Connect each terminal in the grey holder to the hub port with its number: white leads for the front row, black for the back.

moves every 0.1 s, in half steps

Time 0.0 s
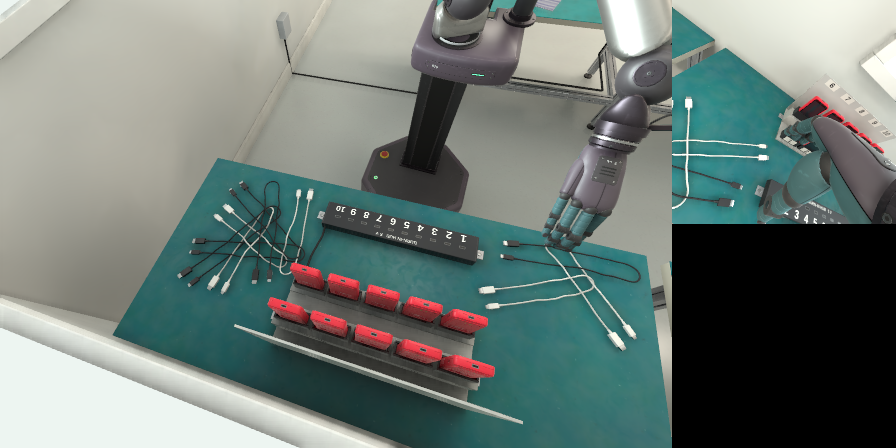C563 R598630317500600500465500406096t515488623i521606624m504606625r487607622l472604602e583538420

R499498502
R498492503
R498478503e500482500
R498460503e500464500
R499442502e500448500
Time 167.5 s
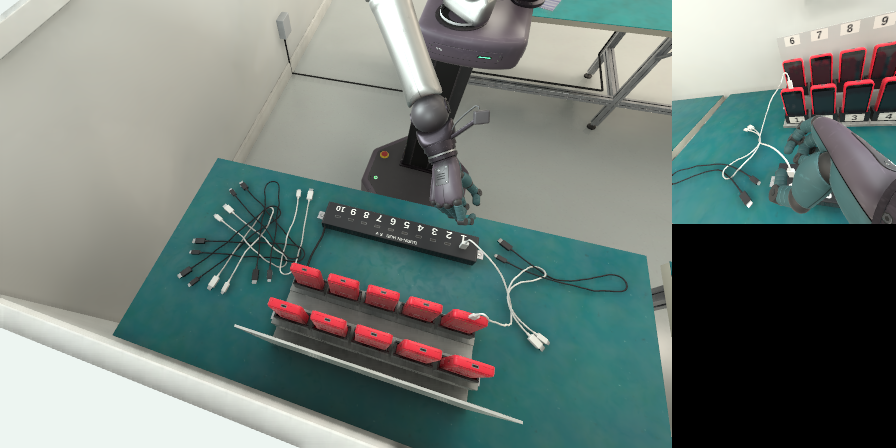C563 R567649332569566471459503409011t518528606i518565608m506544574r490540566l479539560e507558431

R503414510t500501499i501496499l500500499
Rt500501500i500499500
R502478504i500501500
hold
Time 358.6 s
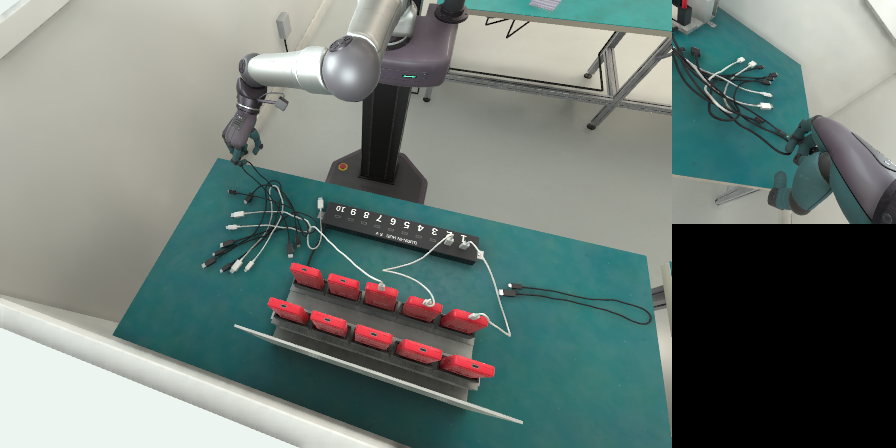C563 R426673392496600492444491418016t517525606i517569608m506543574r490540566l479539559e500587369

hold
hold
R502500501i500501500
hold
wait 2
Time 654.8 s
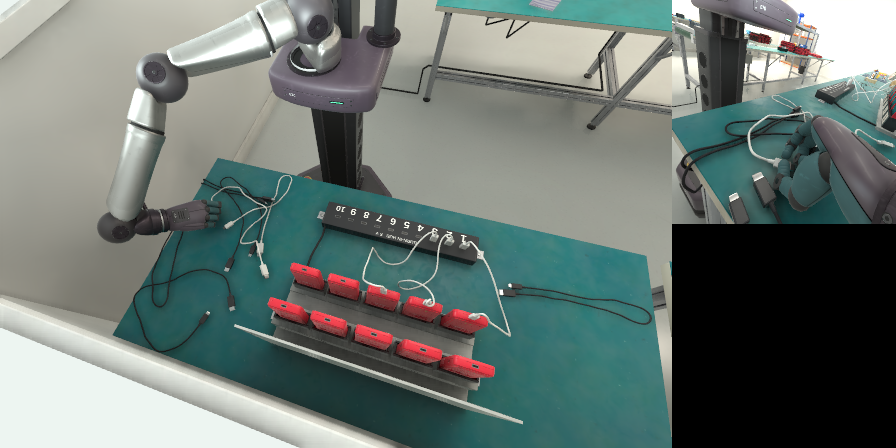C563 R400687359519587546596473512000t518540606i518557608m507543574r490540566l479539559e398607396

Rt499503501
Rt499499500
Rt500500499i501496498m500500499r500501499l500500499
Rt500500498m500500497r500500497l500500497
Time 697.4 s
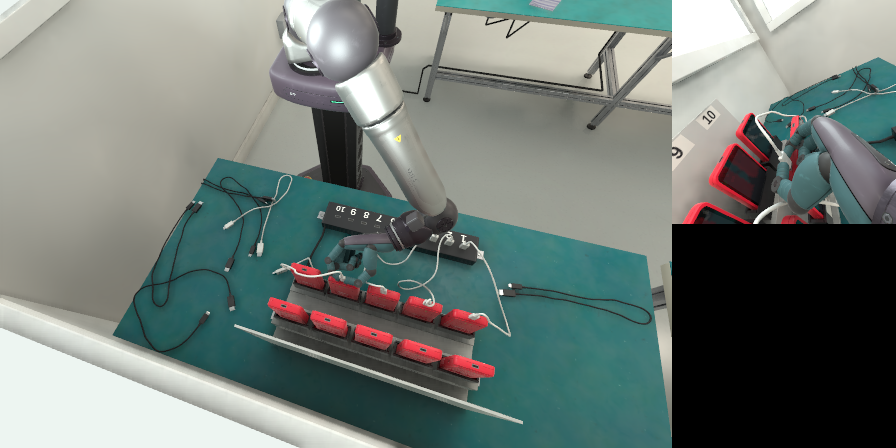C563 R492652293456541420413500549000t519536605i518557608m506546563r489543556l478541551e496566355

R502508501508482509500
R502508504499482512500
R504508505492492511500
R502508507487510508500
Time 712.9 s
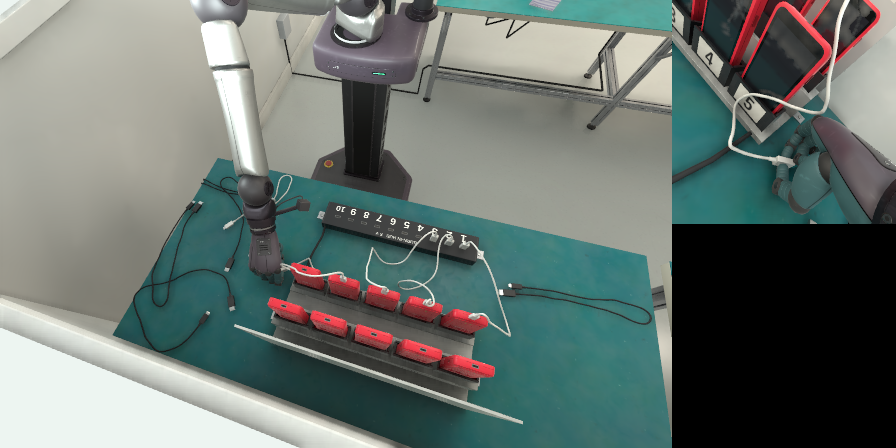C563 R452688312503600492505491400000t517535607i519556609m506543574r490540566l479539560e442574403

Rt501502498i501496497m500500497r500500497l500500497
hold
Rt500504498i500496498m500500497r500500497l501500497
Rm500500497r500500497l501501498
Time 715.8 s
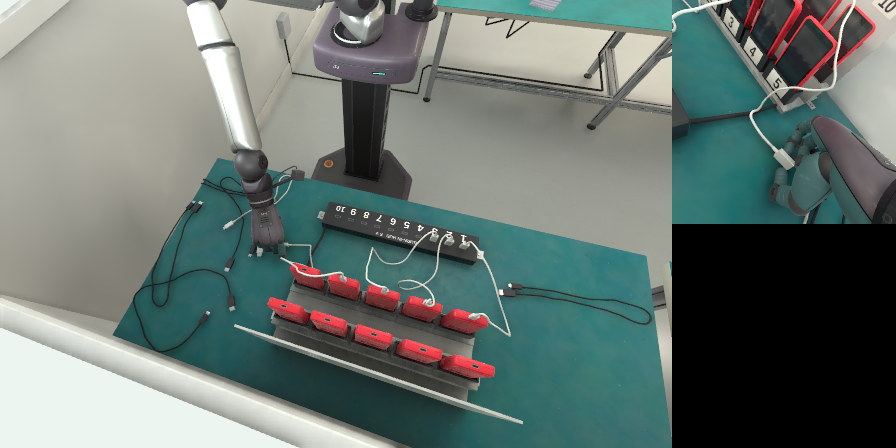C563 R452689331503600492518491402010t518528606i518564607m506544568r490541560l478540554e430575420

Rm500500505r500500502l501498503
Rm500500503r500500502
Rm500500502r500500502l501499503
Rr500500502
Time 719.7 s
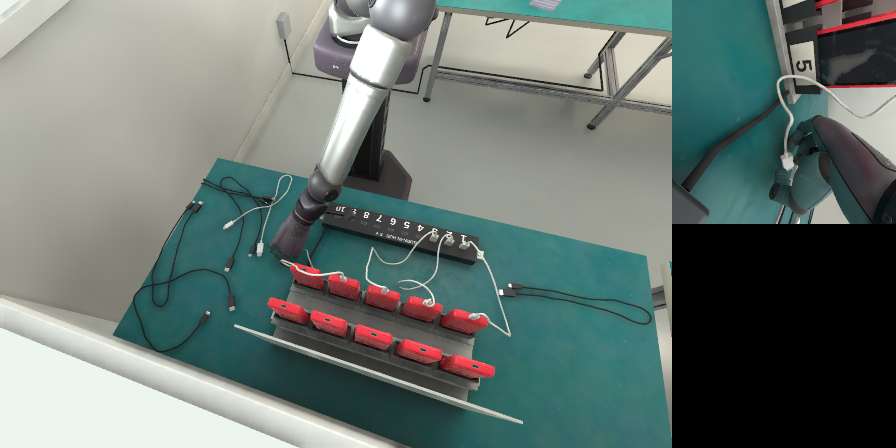C563 R452687330441578523482515403010t518529607i518564608m506543574r490540566l479539559e520567378

hold
R498498503
Rt500505499i500495500
hold
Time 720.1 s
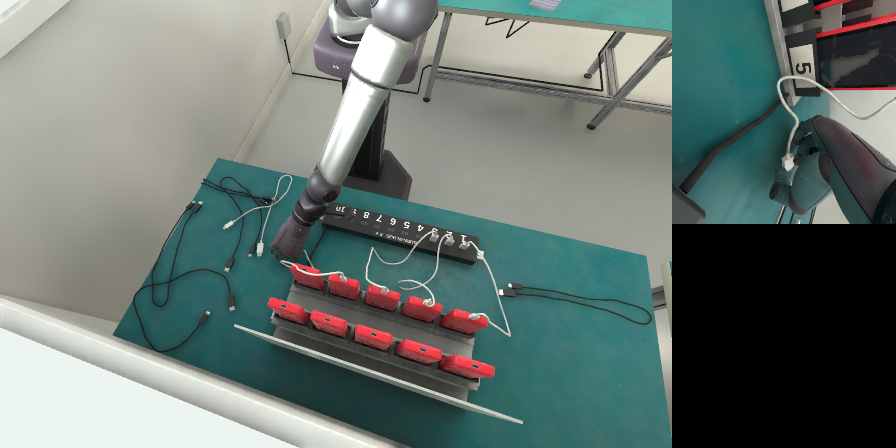C563 R452687329442578523483515403008t517530607i518564608m506543574r490540566l479539559e520567378

Rt500504500
Ri501495500
Rt500501500i501495500
Rt500502500i501495500
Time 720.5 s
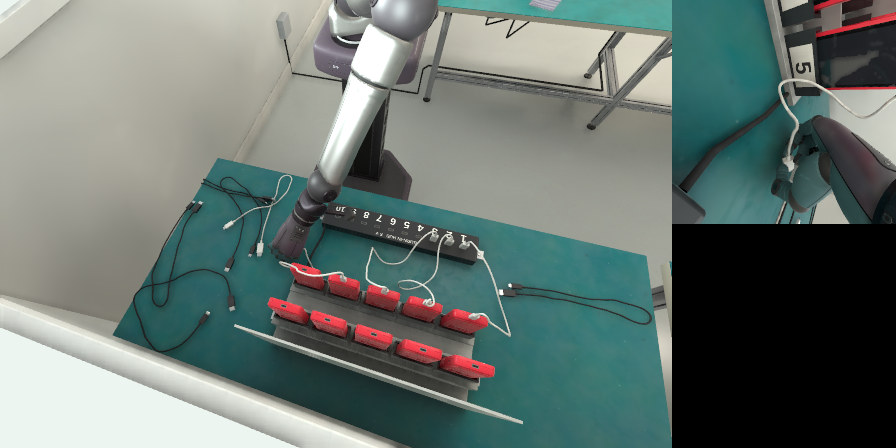C563 R452687329442578523483515403001t518534607i519558608m506543574r490540566l479539559e520567378

Rt500499499i500499499
Rt500502498i500498498m500500498r500500498l500500499
Rm500500497r500500497l501500497
Rt500504499i500497499m500500497
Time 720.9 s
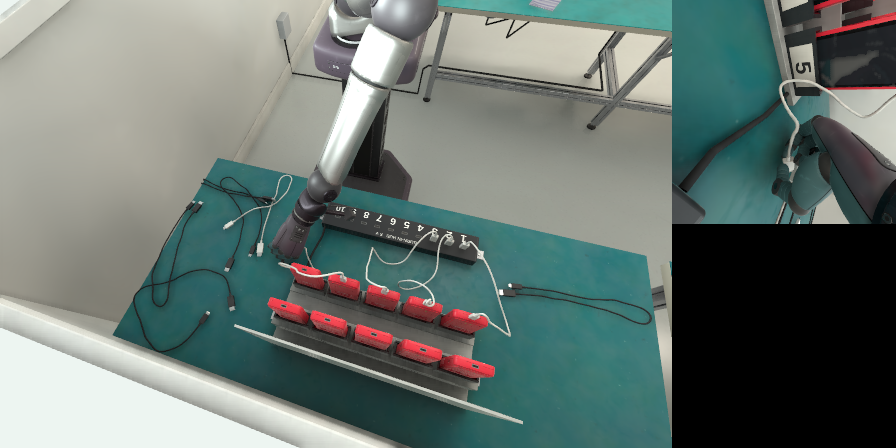C563 R452687329442578523483515403000t517534606i519556607m507543572r490540564l479539558e520567378

Rm500500497r500500497l501501497
Rm500500497r500500497
Ri500497499m500500497l500500498
Rm500500497r500501498l500500498
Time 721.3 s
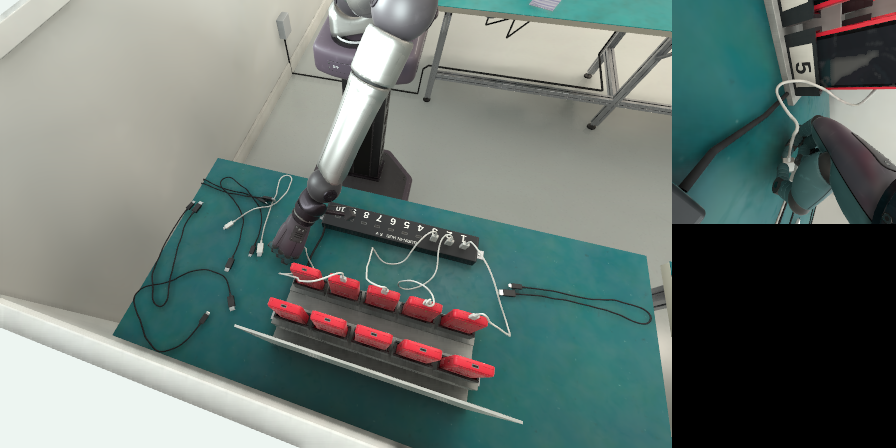C563 R452687329442578523483515403000t517535606i519556608m507543568r490540561l479540555e520567378

Rr500501498l500501498
Rt501503499m500501498
R499492502
R499482502
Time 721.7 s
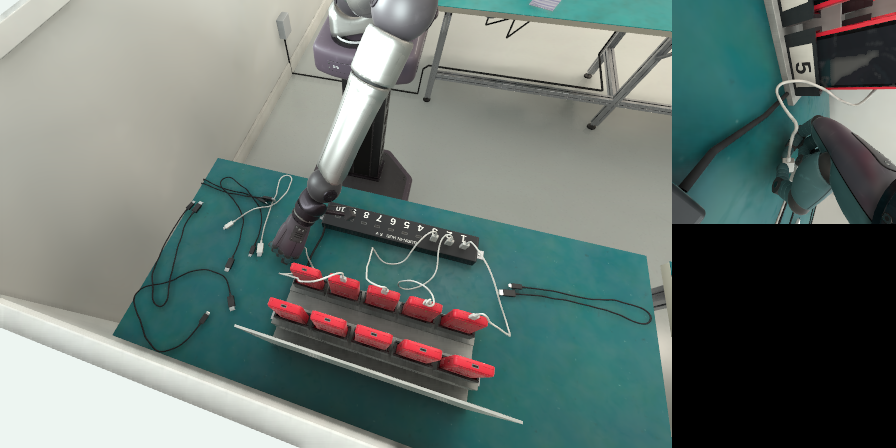C563 R452687329442578523483515403000t518535606i519555608m507544566r490541559l479541553e520567378

R499474502
R499468504
R498464503e516480512
R499462504e505472514
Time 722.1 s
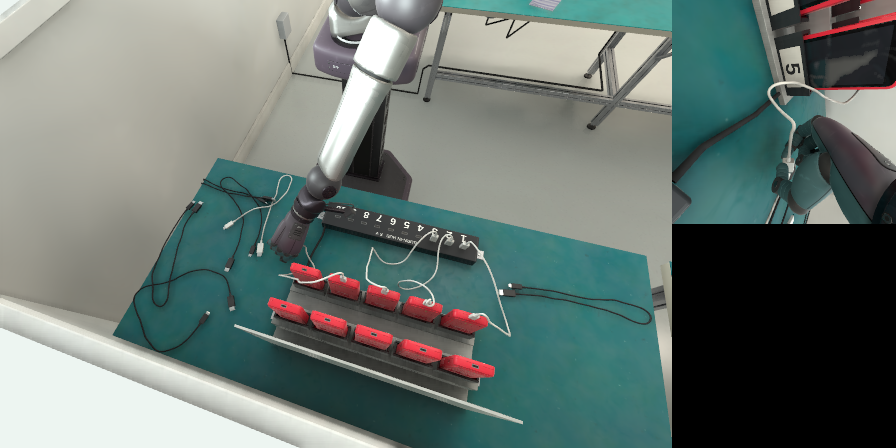C563 R452683329442578523483515403000t518535606i519555608m507544565r490541559l479541553e522565380

R498468503e500476510
Re495484506
hold
hold
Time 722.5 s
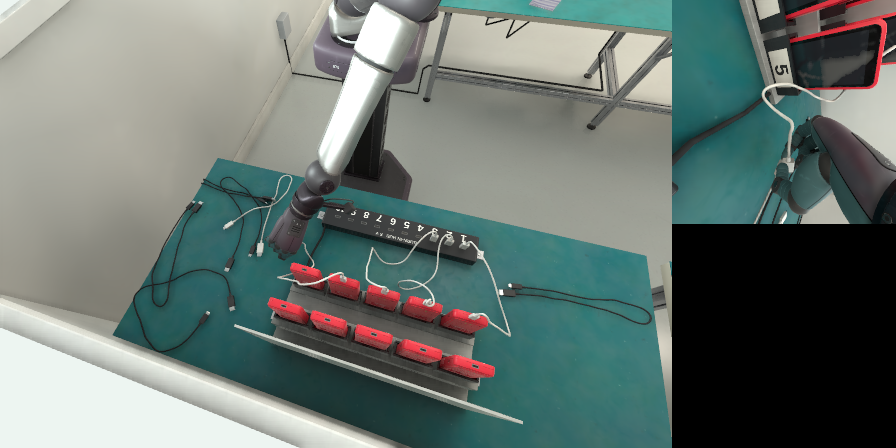C563 R452679330442578523483515403000t518535606i519555608m507544565r490541559l479541553e522561381

hold
hold
R495460516t500505497i501495498m500500501r500501500
R493420530t500510495i502491495
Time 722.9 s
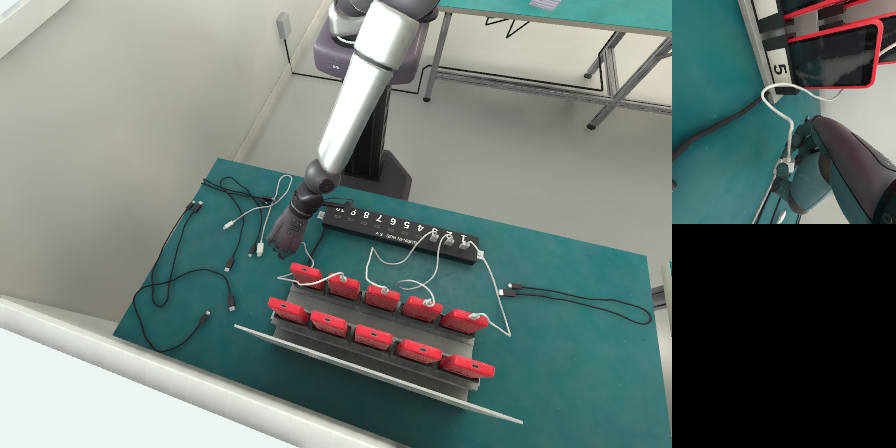C563 R452677330442578523483515403000t518535606i519555608m507544566r490541559l479541553e522561381

R495384541500500500500t501516491i503486491m499500500r500501499
R499372549500502497500t501517490i503485490m500500498r500501498l500500499
R505370554498504489500i503484489
R511370555495508476500t503518488i504483488m500500498r499501498l500501499
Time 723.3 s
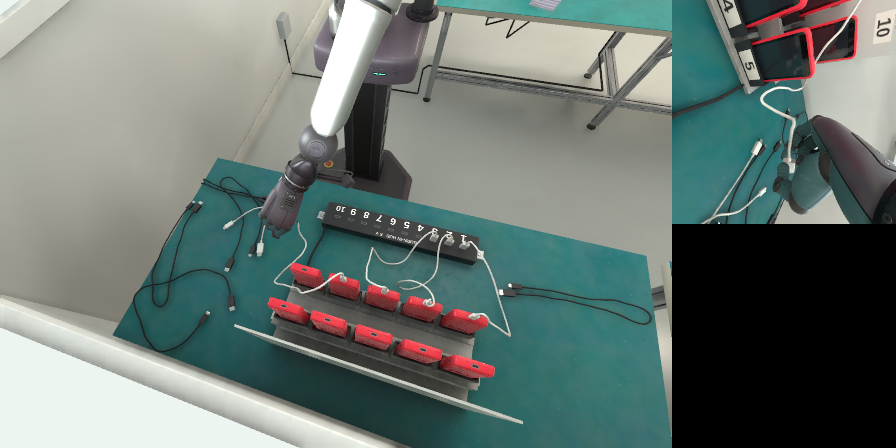C563 R452658336444580523482515403000t517536606i519555608m507544564r490543557l478541552e519544392

R520370557491510468500t503519488i504482488l500501499
R531370555490512463500m500501499
R547374554488512462500
R560380554488514459500
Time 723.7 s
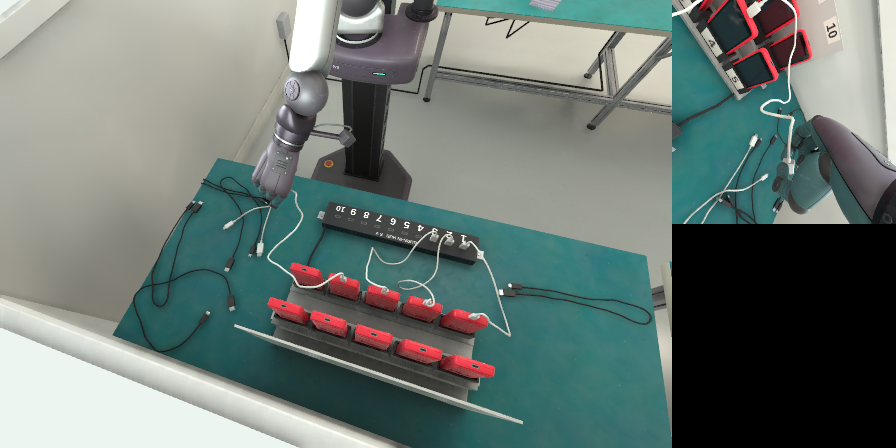C563 R457640344461590521479513403000t518536607i519555608m506545563r489543556l478542551e502524413

R574390552486514458500
R585402550486514458500e468450638
R599416548485512457500e482462626
R610428543485512457500e491472613
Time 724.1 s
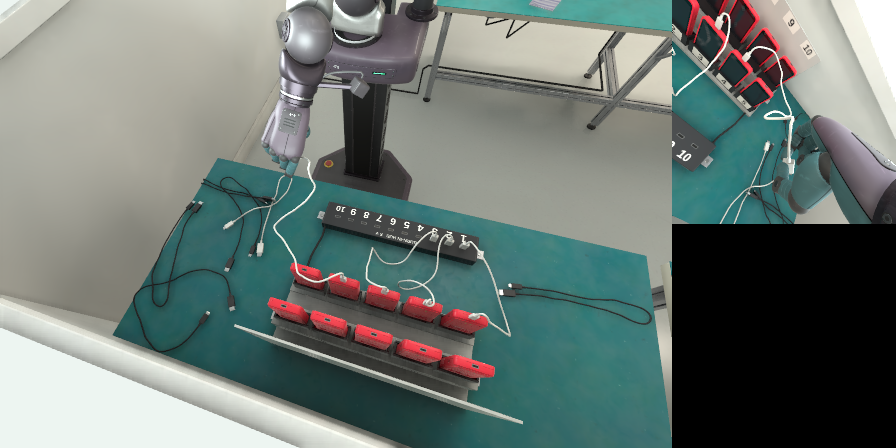C563 R471626351482597515474510404000t518536607i519555608m506545563r489543556l478542551e495515435

R618444539483512455500e502480598
R625458532483512455500e510486582
R629476528482512457500e512492561
R633490521482512457500e510494544
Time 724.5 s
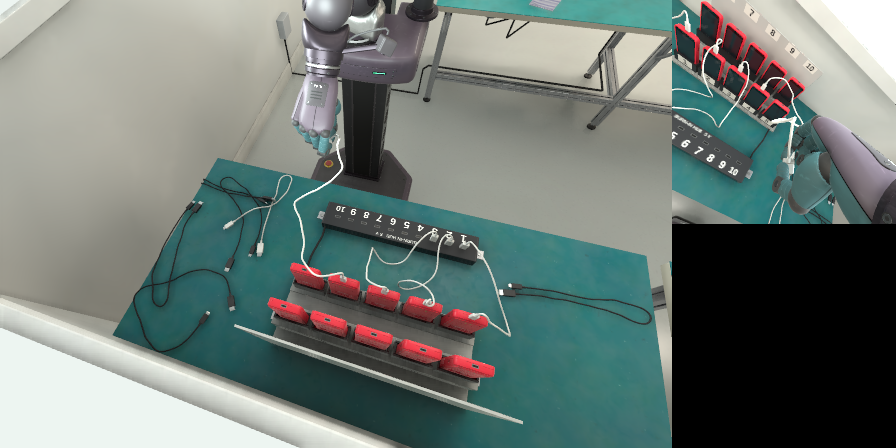C563 R491619356505600506471507405000t518536607i519555608m506545563r489543556l478542551e496512449

R633506516482512457500e501498523
R627516509482512457500
R605522505484510464500
R579522501489508472500
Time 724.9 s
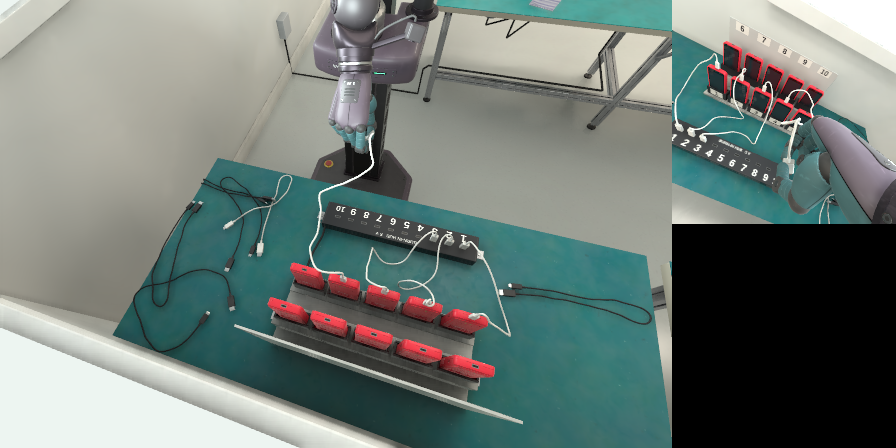C563 R510621357525597496466505406000t518536607i519555608m506545563r489543556l478542551e497512452

R557520500491504481500
R546518499492504484500
R541518498493502485500
R540518497493504485500
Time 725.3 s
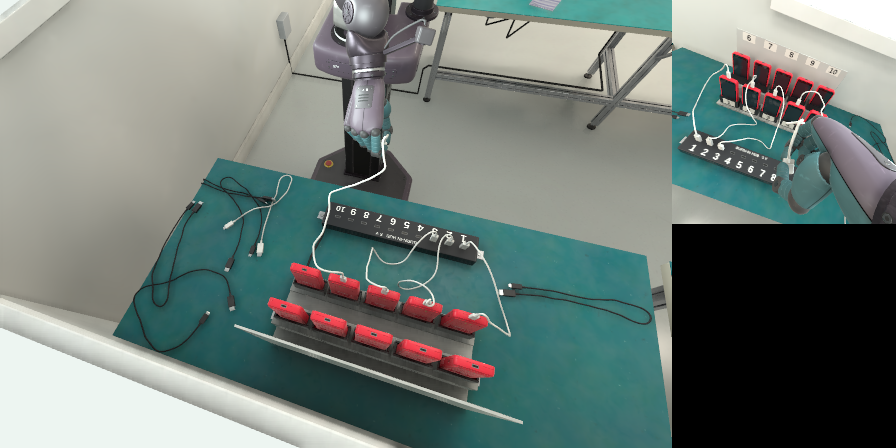C563 R517624356533594492465504407000t518536607i519555608m506545563r489543556l478542551e498512448

R536518499495502486500
R531516498494502488500
R527514497494502491500
R524514498494502491500e551502481
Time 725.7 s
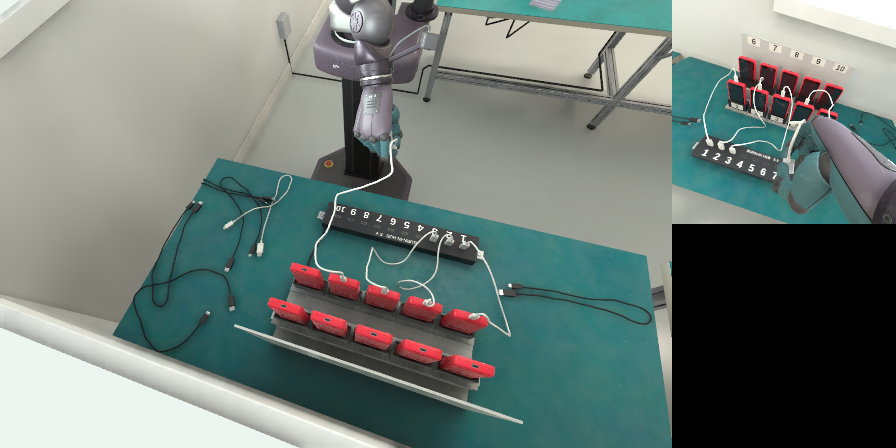C563 R523627355539592489464504407000t518536607i519555608m506545563r489543556l478542551e502512445

R522514497494502491500
R522514497494502491500
R521514495496502492500
R521514495495502494500
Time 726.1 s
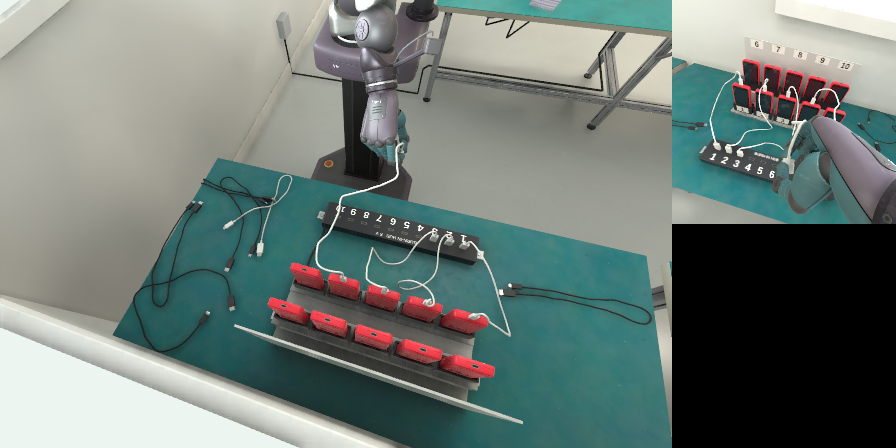C563 R526629354543589486463504407000t518536607i519555608m506545563r489543556l478542551e509513441

R521514495495502494500
R528524493493504490500
R546546482488506479500e577530430
R561572471485506474500e616556397
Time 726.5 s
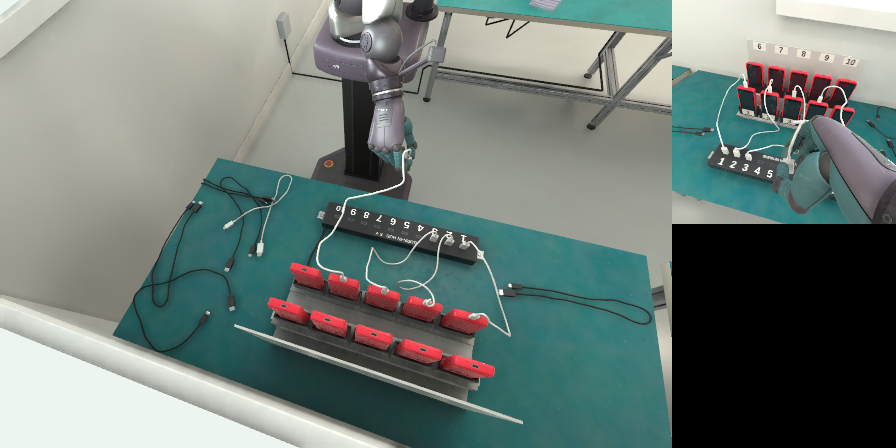C563 R532634352549586482461503408000t518536607i519555608m506545563r489543556l478542551e514515436

R568592458487506478500e651582383
R564602447491504486500e659600386
R552606439e638610393
R539610434
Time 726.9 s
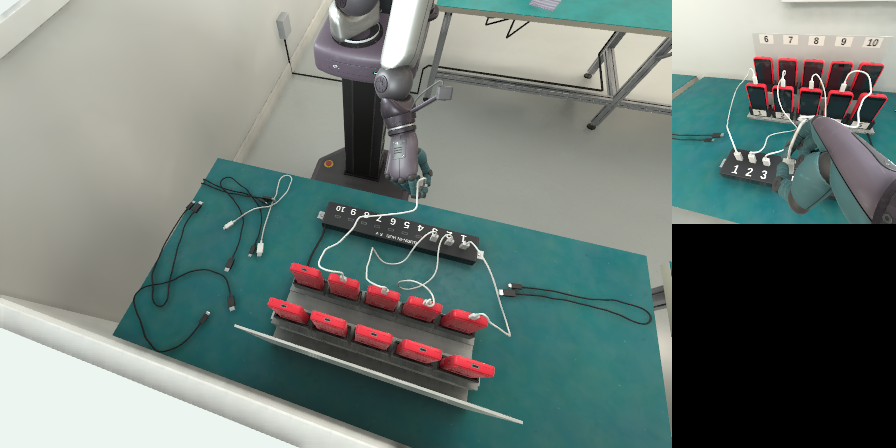C563 R542649344555580477460502408000t518536607i519555608m506545563r489543556l478542551e536528418

R521612431
R510606433498500499500
R500590443
R495566456
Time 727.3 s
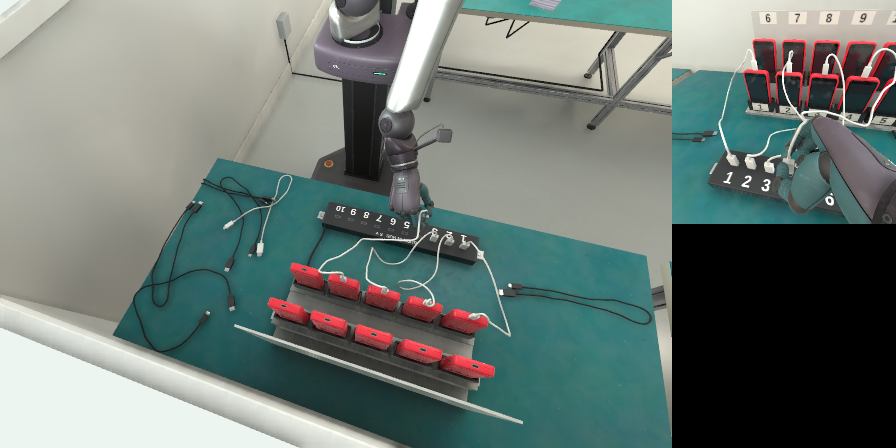C563 R544665333555580477460502408000t518536607i519555608m506545563r489543556l478542551e546544404

R493540475
hold
hold
hold
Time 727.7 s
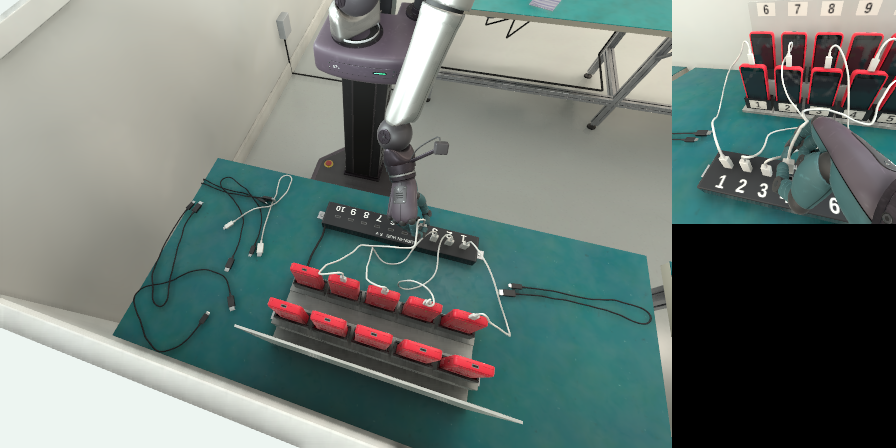C563 R543668331555580477460501408000t518536607i519555608m506545563r489543556l478542551e547550399

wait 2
R497498500
R494498501 B499502500
R490498497 B497504500
R485498497 B495505500
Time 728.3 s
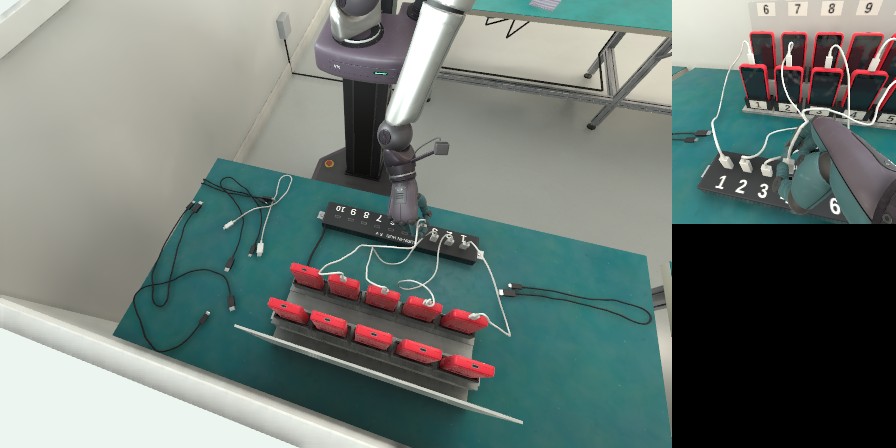C563 R543668331555580477460501408000t518536607i519555608m506545563r489543556l478542551e547550399

R480496493 B494506500
R473496493 B493508500
R468498489 B492510500
R467498488 B491511500
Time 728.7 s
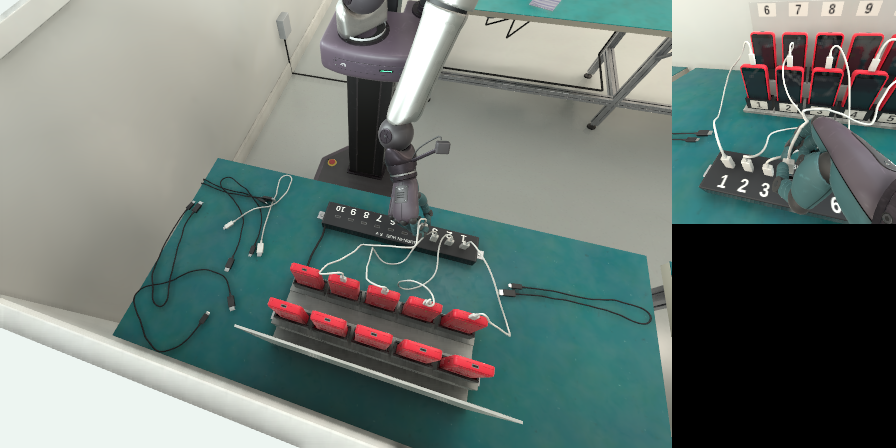C563 R544668331555580477460501409000t518536607i519555608m506545563r489543556l478542551e549550399

R465498487 B490511500
R461498486 B489512500
R459498485 B489512500
R457498484 B489513500
